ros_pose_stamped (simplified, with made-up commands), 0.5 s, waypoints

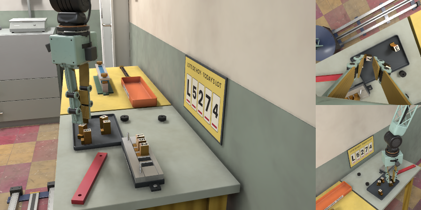R 612 -340 84, -1 0 -100, 82 -58 0, 32. Camera -301 -327 443, 90 -25 -35, -27 -96 0
pose: {position: {x: 0.6116, y: -0.3403, z: 0.0843}, orientation: {x: -0.888, y: -0.460, z: 0.005, w: 0.000}}
gripper: {position: 0.0322}

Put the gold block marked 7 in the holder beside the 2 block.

pose: {position: {x: 0.6124, y: -0.3427, z: 0.0545}, orientation: {x: -0.889, y: -0.458, z: -0.002, w: 0.001}}
